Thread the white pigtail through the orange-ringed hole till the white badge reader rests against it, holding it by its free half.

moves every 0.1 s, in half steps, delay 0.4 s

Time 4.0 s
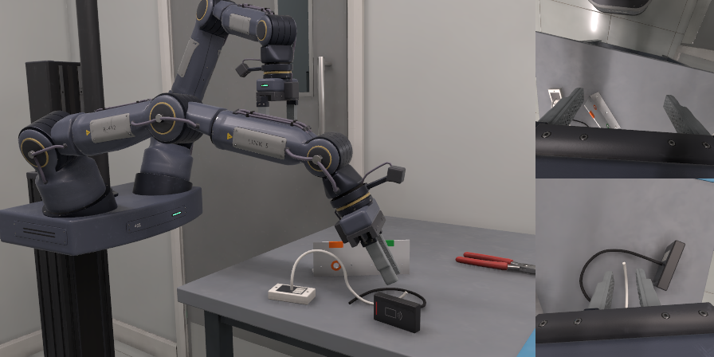C508 R551574464544588485468500405030e457506508 L507521550500600500551500586110e468444616

hold
R497532500500504500486 L502504499496504498460
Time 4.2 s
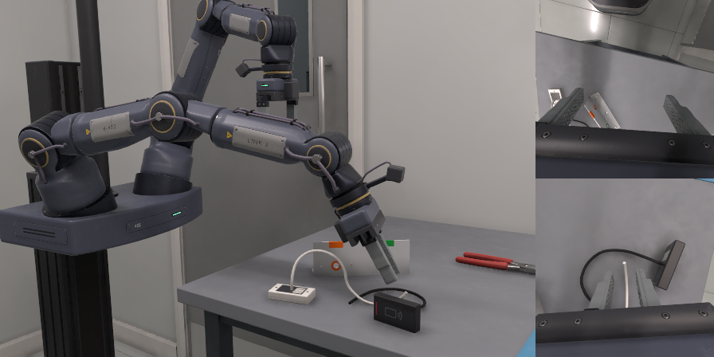C508 R551574465544588485468500405030e457505508 L507521550500600500551500586110e468444616

R497560500500506500500 L505512496495508496460
R496560501 L511520494491510494460
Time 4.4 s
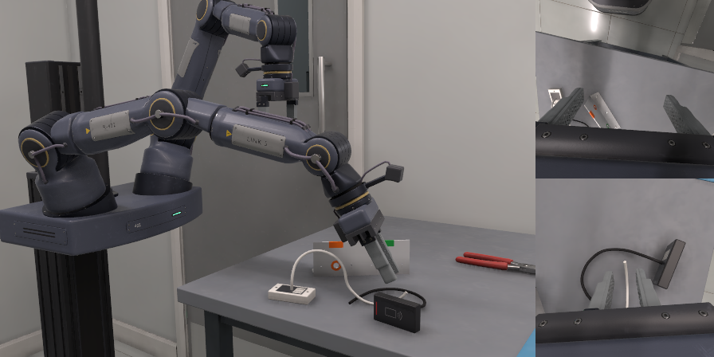C508 R551573465544588485468500405030e456505508 L507521550500600500551500586110e468444616

R498534501499502498500 L514526492490514493500
R496516501499502498474 L514528492487516492460
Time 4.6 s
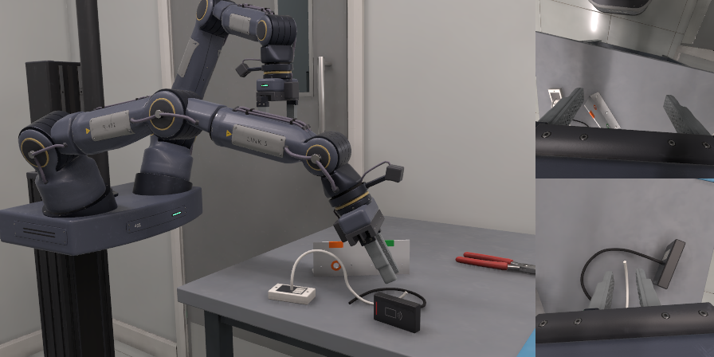C508 R551575465544588485467500406030e457506508 L507522550500600499552501585110e468444616

R496504501500500500500 L514528492487516492460
L516528491487516492467
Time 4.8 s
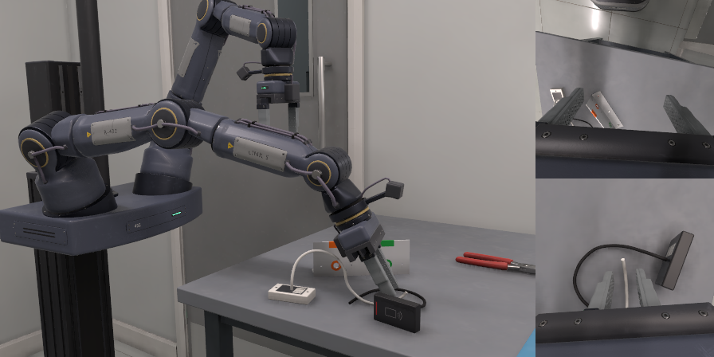C508 R551583464544588484466500406026e457511508 L508524549502600496555502584096e469444617

L516528491487516492500
L516528491487518492500
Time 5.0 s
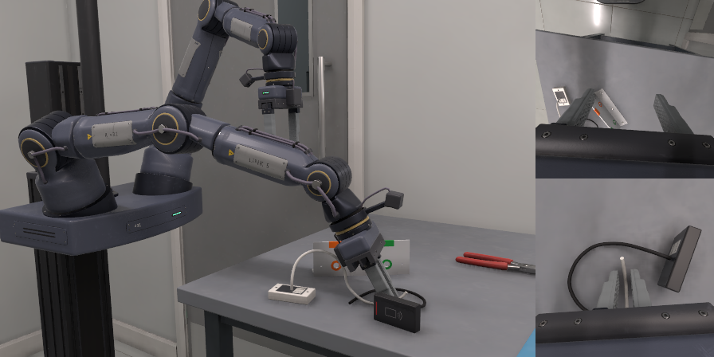C508 R551585464544588484465500406009e457512508 L509526548504600493559503581074e469444617

R497494502 L514526492487516492500
R497476502498494501500 L513528490487516492500
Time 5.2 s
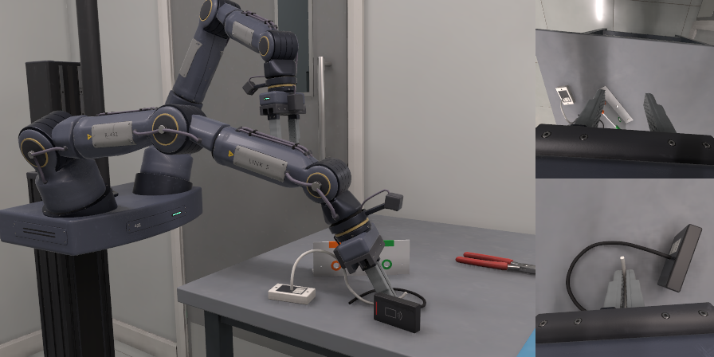C508 R551585464544588484465500406004e457512508 L511530547506599488563506577046e470444618

R496456505500486503500 L514528489488516491500
R491446512500476503500 L514528489488516491500
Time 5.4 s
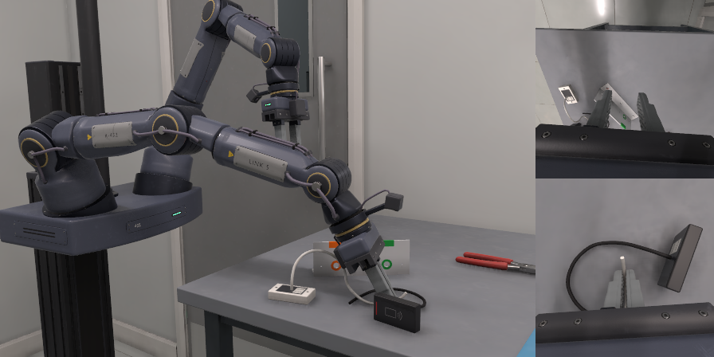C508 R551585464544588484465500406004e457512508 L514534546508598481570508571034e472445619

R483450518501468504500 L514528489487516492500
R479466526499464506500 L514528492487516492500
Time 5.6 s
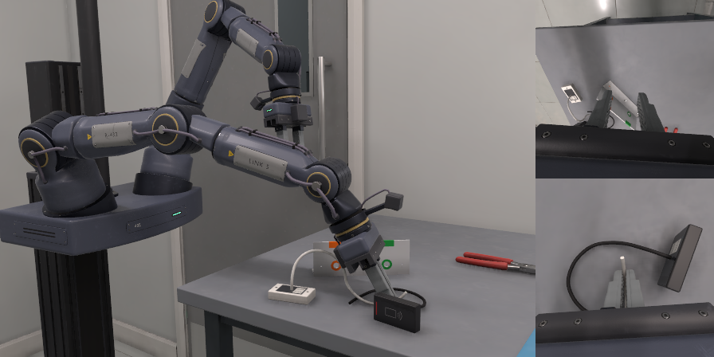C508 R551583464544588484467500406004e457511508 L515537544509597476574509567034e474446620

R479482526499464506500 L514526492487516492500
R475492527500464507500 L513526490487516492500
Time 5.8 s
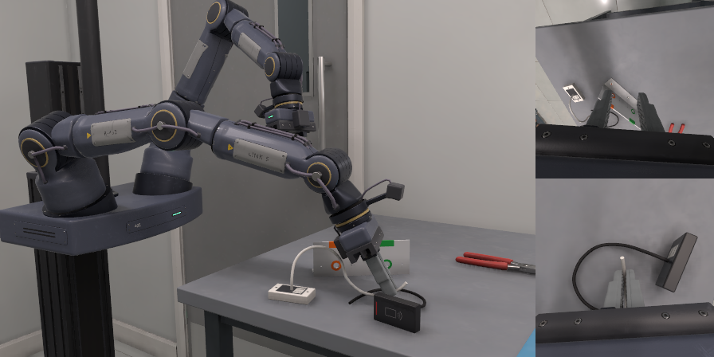C508 R551578465544589487474499403004e457507508 L517540543510595472578510562034e475447620

R473496528500464507500 L513528490488516494500
R473496528501462504500 L513526490488516494500
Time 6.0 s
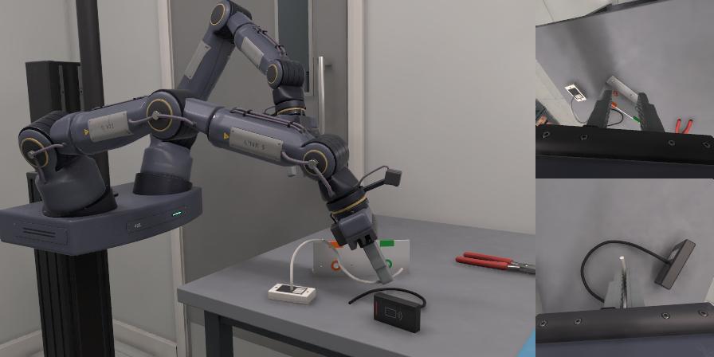C508 R549574467544590492484499401004e456504507 L518542542511594468581511558034e477447620

R472496529501462504500 L514526492487516492500
R472494529500464507500 L513528490487516492500
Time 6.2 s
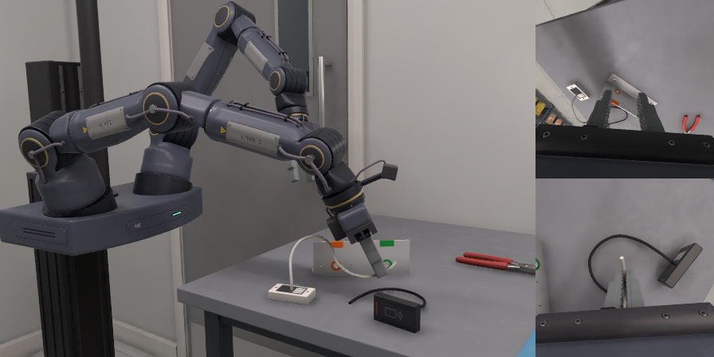C508 R546573470542591499501498400004e454500506 L520546541511592462585511551034e480450621

R472496529499464508500 L513528490487516492500
R478496524498464507500 L514526492487516492500
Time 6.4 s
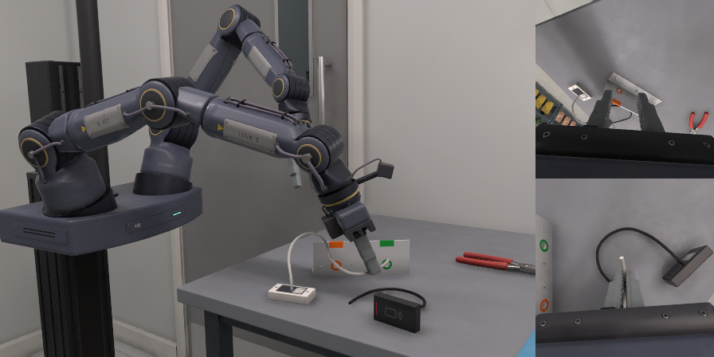C508 R545573473540592503511498401004e453499505 L521548540511590458588511547034e482451621

R480498520496462505500 L514526492487516492500
R485500517495464506500 L513526490487516492500
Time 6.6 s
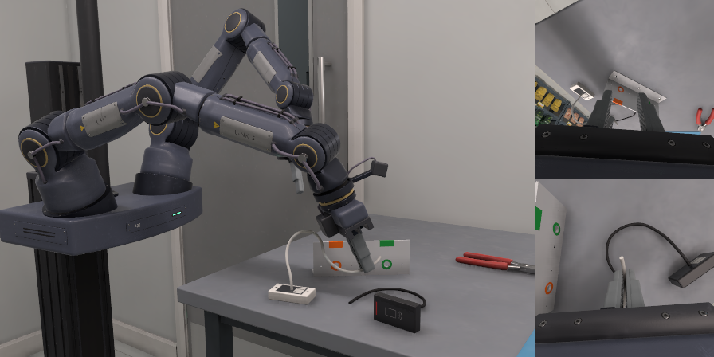C508 R541573476537593510528499404004e452496504 L523552539510587452591511539034e487455623

R487498512493464508500 L513526490487516492500
R487498512490464507500 L513528490487518492500
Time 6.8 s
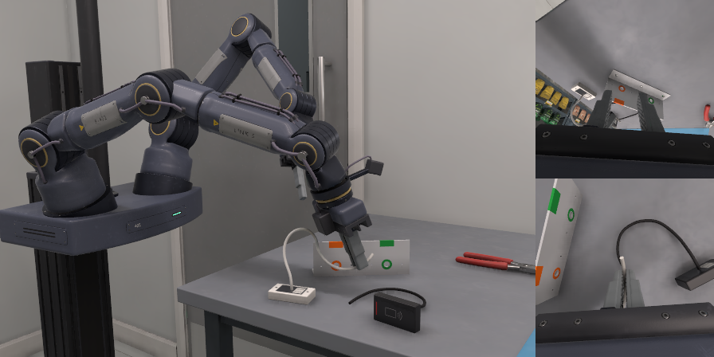C508 R539572479533594513541499409004e451495504 L525555538510585448594510533034e491458625

R487500512490464507500 L511526492488516491500
R486500511492464506500 L511528492487516492500
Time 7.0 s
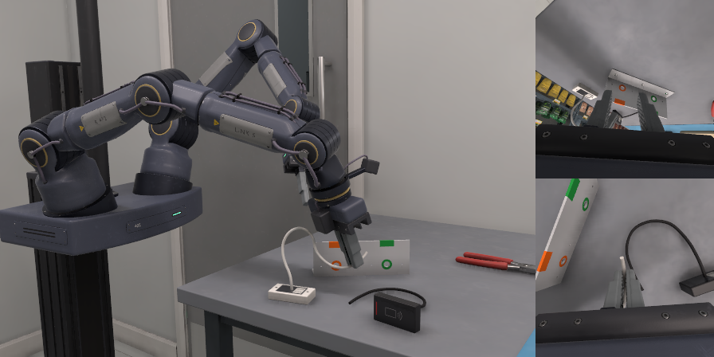C508 R538573480530594516550498413004e452496503 L526557537509583444595509529034e493460626

R487500510492464506500 L511526492487516492500
R487500510492464506500 L513528490487516492500
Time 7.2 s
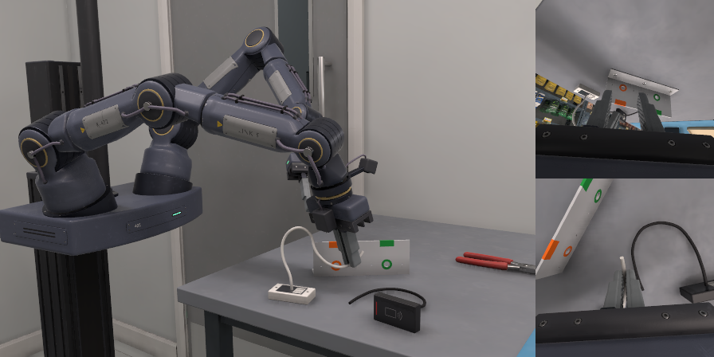C508 R537573482524596516564497423004e453498504 L528561535507579439598508520034e500468629

R488500511493464508500 L510526487487516492500
R488504511493466508500 L508528487490514493500
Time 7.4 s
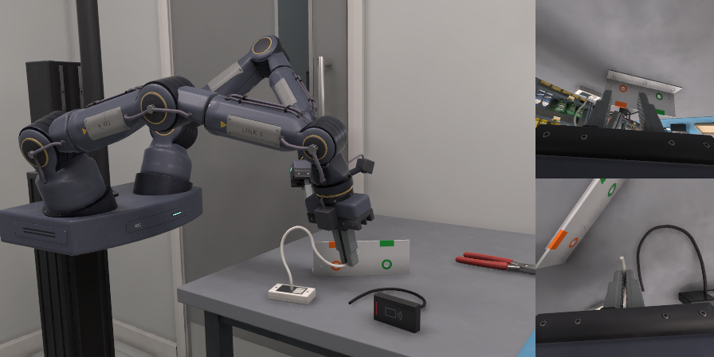C508 R536573483520597516571497430004e453499505 L529563535506577436599506516034e502470631

R488510514492466506500 L507532482492510496500
R489528521492466506500 L505540476495506496500
